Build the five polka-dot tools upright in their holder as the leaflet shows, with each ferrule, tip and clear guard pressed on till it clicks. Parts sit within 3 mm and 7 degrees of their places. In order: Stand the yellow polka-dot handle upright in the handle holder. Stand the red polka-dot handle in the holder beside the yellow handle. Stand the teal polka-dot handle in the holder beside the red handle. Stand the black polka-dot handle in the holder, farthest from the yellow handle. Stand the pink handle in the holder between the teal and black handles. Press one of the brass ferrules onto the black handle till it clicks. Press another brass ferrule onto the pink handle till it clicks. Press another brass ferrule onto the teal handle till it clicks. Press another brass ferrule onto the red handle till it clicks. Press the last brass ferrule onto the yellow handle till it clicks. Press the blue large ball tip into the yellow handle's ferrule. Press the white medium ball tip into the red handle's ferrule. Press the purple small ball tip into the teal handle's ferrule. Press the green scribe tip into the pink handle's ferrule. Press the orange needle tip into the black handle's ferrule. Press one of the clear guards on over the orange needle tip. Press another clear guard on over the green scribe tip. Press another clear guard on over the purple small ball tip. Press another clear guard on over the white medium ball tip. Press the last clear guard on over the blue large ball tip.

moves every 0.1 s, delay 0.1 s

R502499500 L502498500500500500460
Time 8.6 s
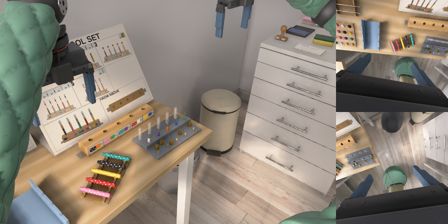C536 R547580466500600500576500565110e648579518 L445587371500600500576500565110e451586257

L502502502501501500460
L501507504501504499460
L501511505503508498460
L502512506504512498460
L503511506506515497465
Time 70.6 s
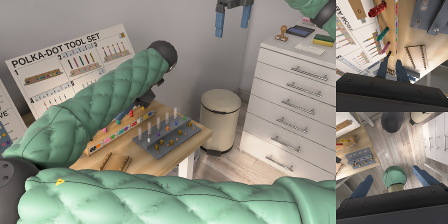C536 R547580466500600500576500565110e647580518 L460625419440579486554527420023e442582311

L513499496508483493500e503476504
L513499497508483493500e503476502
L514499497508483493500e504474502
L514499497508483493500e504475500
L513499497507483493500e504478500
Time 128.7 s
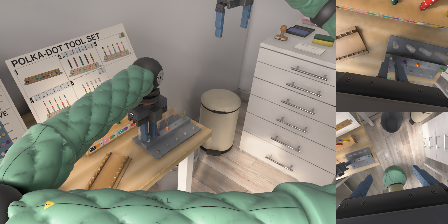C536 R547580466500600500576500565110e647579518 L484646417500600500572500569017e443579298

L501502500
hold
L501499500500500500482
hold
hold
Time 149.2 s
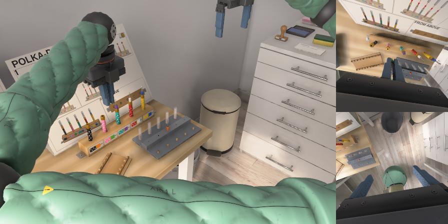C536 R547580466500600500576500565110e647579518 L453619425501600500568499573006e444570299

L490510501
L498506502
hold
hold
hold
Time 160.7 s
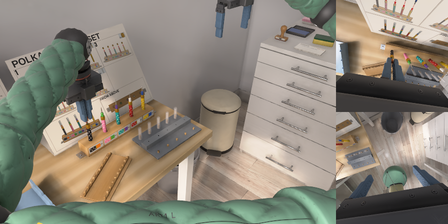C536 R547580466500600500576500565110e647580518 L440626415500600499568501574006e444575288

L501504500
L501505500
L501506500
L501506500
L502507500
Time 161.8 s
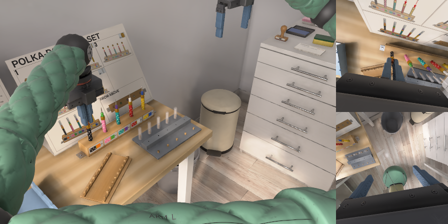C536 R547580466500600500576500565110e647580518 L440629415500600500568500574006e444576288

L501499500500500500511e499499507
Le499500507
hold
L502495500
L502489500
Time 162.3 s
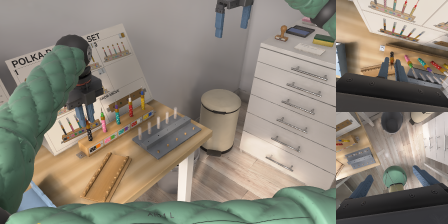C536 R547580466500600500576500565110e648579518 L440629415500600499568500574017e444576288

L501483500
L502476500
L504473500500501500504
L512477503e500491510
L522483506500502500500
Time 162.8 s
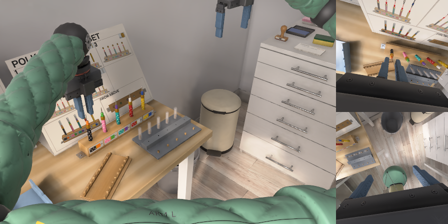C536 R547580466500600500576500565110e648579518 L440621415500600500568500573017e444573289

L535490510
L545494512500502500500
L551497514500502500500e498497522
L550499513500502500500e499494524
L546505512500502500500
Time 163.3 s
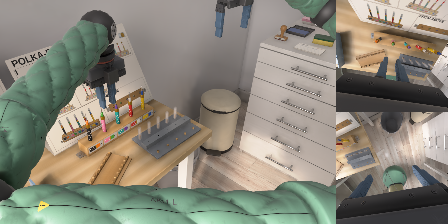C536 R547580466500600500576500565110e648580518 L458616420500600500570500571021e444570295

L540513510
L530525507
L519534504
L509538502e497516508
L503534501e498514507
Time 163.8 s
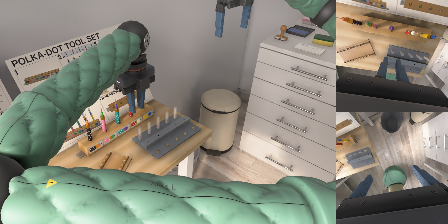C536 R547580466500600500576500565110e647580518 L476626424500600499572501570021e443572302

L502525500e498511504
L502517500
L501507499
L501502499
hold
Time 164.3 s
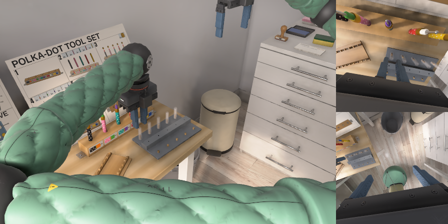C536 R547580466500600500576500565110e647579518 L476639424500600500572500570021e443576303

hold
hold
L501503500500501500500
L500508500
L500511500
L501511500
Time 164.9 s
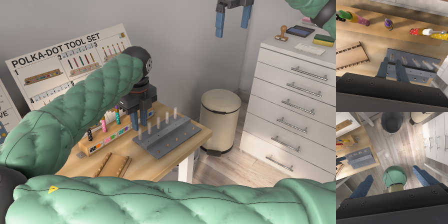C536 R547580466500600500576500565110e647579518 L476641424500600500572500569021e443577303

L502511500
L502510500
L501506500
L501502500
hold
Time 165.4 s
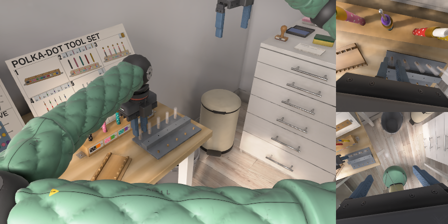C536 R547580466500600500576500565110e647579518 L476646424500600500572500569021e442580303

L501499499501500500478
hold
L501498500500500500500
hold
L501497500
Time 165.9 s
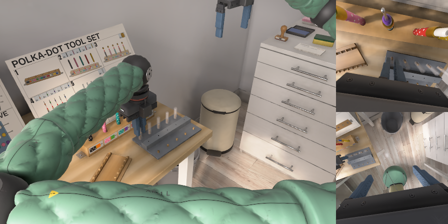C536 R547580466500600500576500565110e647579518 L476647424500600500572500569011e442580303

L501491499
L501484499e501493505
L501479500
L502475500
L502465500500499500500
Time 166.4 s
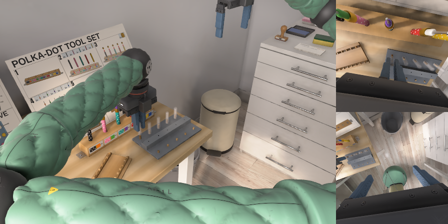C536 R547580466500600500576500565110e647580518 L476641424500600500572500569011e443577303

L501455500
L500447500500499500500e502481503
L499444499500499500500e503479504
L491451496500498500500e503483500
L480462493499498500500
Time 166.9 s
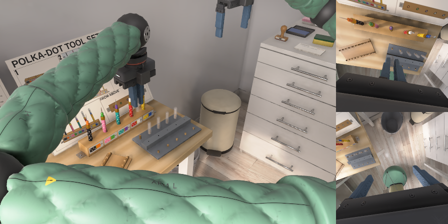C536 R547580466500600500576500565110e647579518 L475617424500600501571499570011e444569302

L464475488499498500500
L453486484500498500500
L447494482e500507481
L449497482500499501500e501504485
L457501487
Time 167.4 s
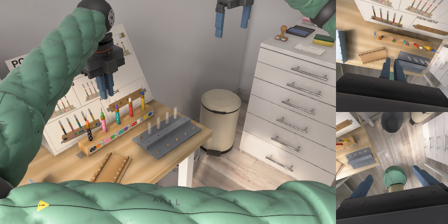C536 R547580466500600500576500565110e647580518 L453608417501600500569499573011e445568293

L465506491
L478510497
L489511500
L497506502
L500501501
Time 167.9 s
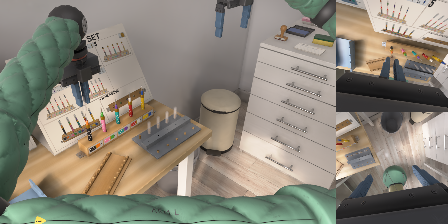C536 R547580466500600500576500565110e648580518 L440612415500600500568500573011e445570289

hold
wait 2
L502499500
L503501499
L503502499
L503503499
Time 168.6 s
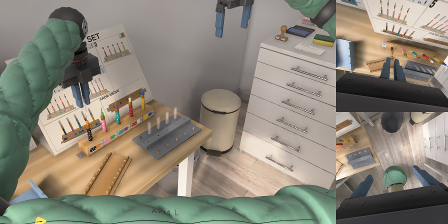C536 R547580466500600500576500565110e647580518 L440613415500600500568500573011e445571289

L503503499
L502504499
L501504500
L501504500
L501503500
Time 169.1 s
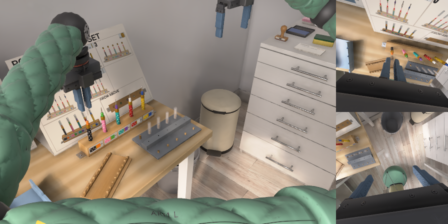C536 R547580466500600500576500565110e647580518 L440616414500600500568500573011e445572288

L501503500
L502504500
L502504500
L501504499
L501504499
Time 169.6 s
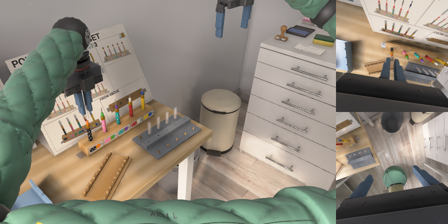C536 R547580466500600500576500565110e647580518 L440619414500600500568500573011e444573288

L501504500
L502503500e499500506
L502503500e499500506
L501503500e499501505
L501505500
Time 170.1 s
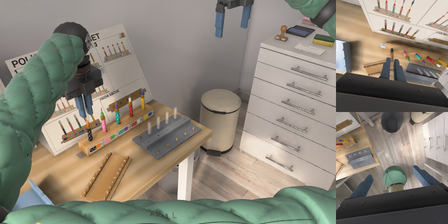C536 R547580466500600500576500565110e648580518 L440621414500600500568500573011e444573288

L501504500
L502504500
L502503500
L502503500
hold
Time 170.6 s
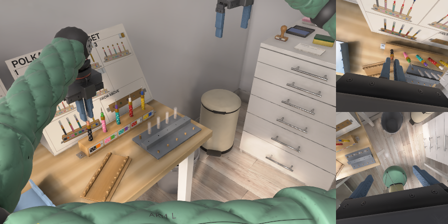C536 R547580466500600500576500565110e648580518 L440624414500600500568500573011e444574288

L501502499
hold
hold
L502501500
L502499500500499500514
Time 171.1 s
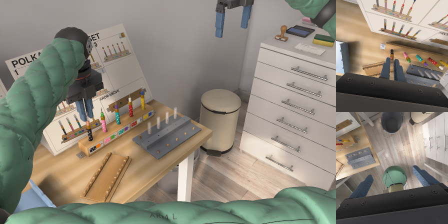C536 R547580466500600500576500565110e647580518 L440624414500600500568500573011e444574288

L502499500500499500511
L502499500500500500500
hold
L502496500
L501490500
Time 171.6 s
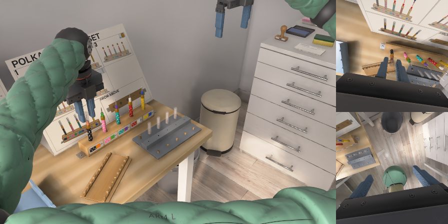C536 R547580466500600500576500565110e647580518 L440625414500600500568500573022e444574288

L502483500
L506478501
L512478504500501500500
L524483510e499492516
L536490514500501500500e499491521
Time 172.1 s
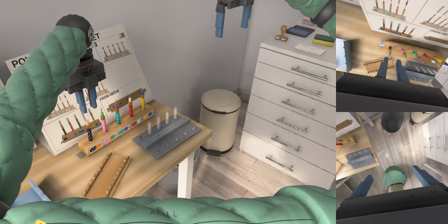C536 R547580466500600500576500565110e648580518 L443616416500600501568500573022e444572289

L546494518500502500500
L550497520500502500500
L552499521500502500500
L553500521500502500500e499495535
L549504519e500496536
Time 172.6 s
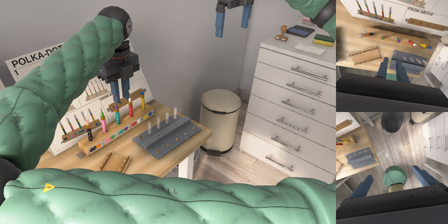C536 R547580466500600500576500565110e647580518 L467615425500600500571500571022e444569299

L541511516e500500532
L530525511e499509525
L518535507e498516517
L508541503500501499500e497520510
L503538501e498518509
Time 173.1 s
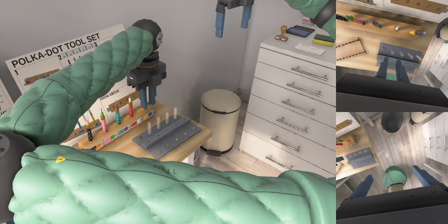C536 R547580466500600500576500565110e647580518 L483627432500600500571500570022e444569311

L502530499500500500500
L502518499
L501508500
L501502500
hold
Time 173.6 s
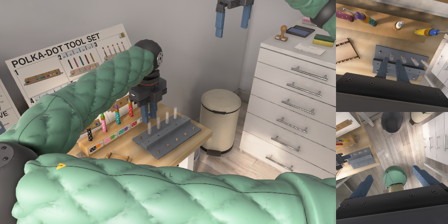C536 R547580466500600500576500565110e647579518 L484639432500600500571500570022e443575312

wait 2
L501503500
L501508499
L501511499
L501510499500501500500
L502511500
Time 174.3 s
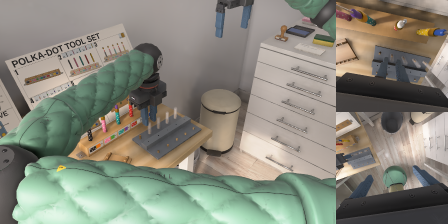C536 R547580466500600500576500565110e647579518 L483642431500600500571500570022e443577312

L502510500
L501506500
L501502500
hold
hold
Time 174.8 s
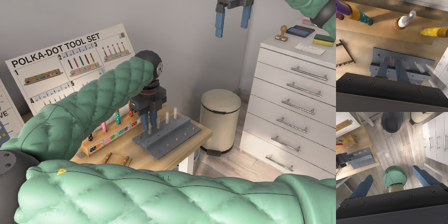C536 R547580466500600500576500565110e647579518 L483647431500600500572500569022e443579312

L501498500500500500478
hold
hold
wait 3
L501497500
L501491500
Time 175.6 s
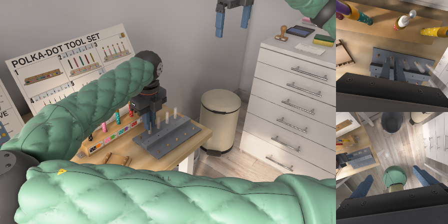C536 R547580466500600500576500565110e647579518 L484647431501600500572500569011e443579312

L501484500
L501480499
L501476499e501491503
L502468500500499501500e502485505
L502458501e502483504
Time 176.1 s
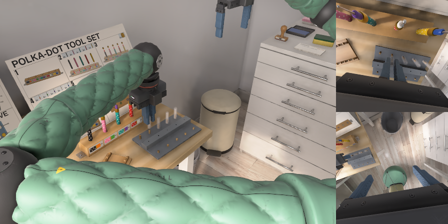C536 R547580466500600500576500565110e647579518 L483639431501600500572500569011e443576312

L502449500500499500500e503481504
L499446499499498500500
L492452497499498500500
L483461496500498500500
L469474492
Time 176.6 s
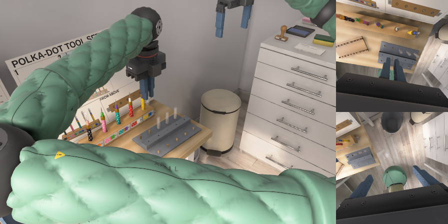C536 R547580466500600500576500565110e647579518 L482615431500600500570500571011e444566311

L456483489500498500500e500500485
L449492486e500502483
L449496486
L457502489500499501500
L466506494
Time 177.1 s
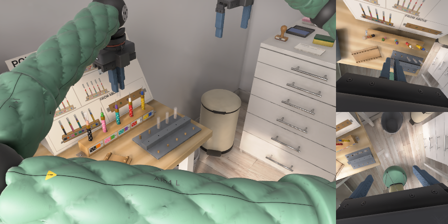C536 R547580466500600500576500565110e647580518 L460608426501600500568499573011e444565301

L479510499
L489511502
L497507502
hold
hold
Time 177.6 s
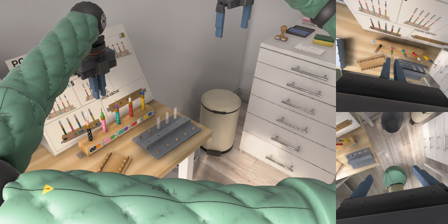C536 R547580467500600500576500565110e648580518 L449613425500600500568500574011e444569299

hold
hold
hold
L501500500
L501503500
L501504499
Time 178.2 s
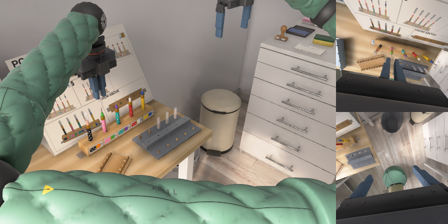C536 R547580466500600500576500565110e647580518 L449613425500600500568500574011e444569299

L501504499
L501503500
L502504500
L502504500
L501504500
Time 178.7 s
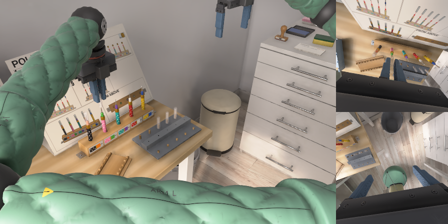C536 R547580466500600500576500565110e647580518 L449616425500600500568500574011e444570298

L501503500
L501504500
L502504500
L502504500e500499505
L501503500e500499505
